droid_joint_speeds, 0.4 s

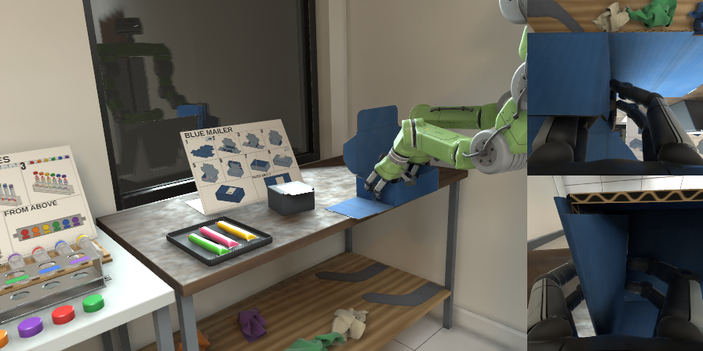R joints 0 2 50 36 31 -102 -57, 565 -202 7, 7 0 -100, 4 100 0, 31, tips 18 -25 129, 18 22 128, -18 20 129, -18 -23 129. L joints -23 -11 35 74 10 -78 -47, 566 39 36, 55 -4 -83, 8 100 0, 0, tips 18 -2 141, 18 -16 147, -18 -6 143, -18 8 144. Torso joints 721. Base. Camera -193 1085 426, 77 -59 -24, -62 -78 -7

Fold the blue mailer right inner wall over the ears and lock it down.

[0.03, 0.00, -0.01, 0.00, 0.00, 0.00, -0.04, 0.90, 0.000, 0.015, -0.003, 0.000, -0.016, -0.006, 0.000, -0.019, -0.006, 0.000, 0.014, -0.006, 0.00, 0.00, 0.00, 0.00, 0.00, 0.00, 0.00, 1.00, 0.000, 0.000, 0.000, 0.000, 0.000, 0.000, 0.000, 0.000, 0.000, 0.000, 0.000, 0.000, 0.000, 0.000, 0.000, 0.000]
